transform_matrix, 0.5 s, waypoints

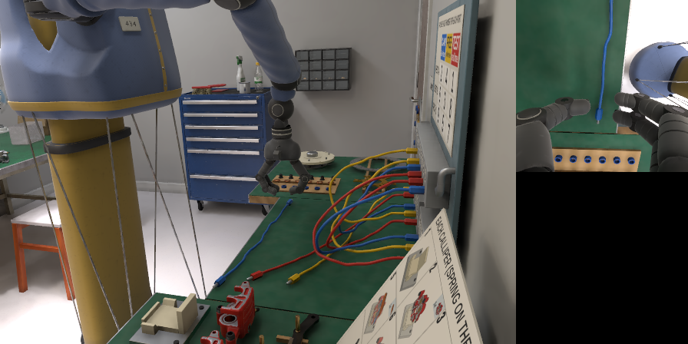R 571 74 57, 0 1 -100, -99 -12 0, 34, tips 0 -29 159, 15 28 160, -15 28 160. Base. Camera 1048 -1067 499, -42 86 -29, 90 43 -5
matrix: 0.119 -0.993 -0.003 0.571 -0.993 -0.119 0.011 0.074 -0.011 0.002 -1.000 0.057; gripper: 0.034; thumb: 0.000 -0.029 0.159; index: 0.015 0.028 0.160; middle: -0.015 0.028 0.160
base: 0.000 0.000 0.000

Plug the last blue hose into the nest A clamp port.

matrix: 0.070 -0.998 -0.005 0.571 -0.997 -0.070 0.025 0.081 -0.025 0.003 -1.000 0.034; gripper: 0.019; thumb: 0.000 -0.022 0.159; index: 0.015 0.019 0.160; middle: -0.015 0.018 0.161
